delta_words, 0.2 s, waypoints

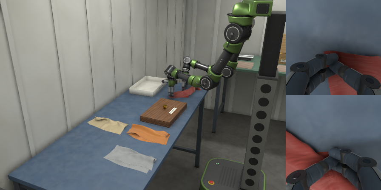R 345 814 2126, 0 100 1, 39 -1 92, 0, tips 0 -1 142, 12 1 145, -12 2 145. L 225 815 1991, 0 100 -1, 33 1 95, 0, tips 0 2 143, 12 -1 145, -12 -1 145. Base. Camera 1690, 0 38 93, 100 1 0

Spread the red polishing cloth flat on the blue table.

R right 0 tipaway 0t500514492i500487494m500488494 L left 9 down 2 near 13 cw 2t500485492i500513493m500512494 B500500500
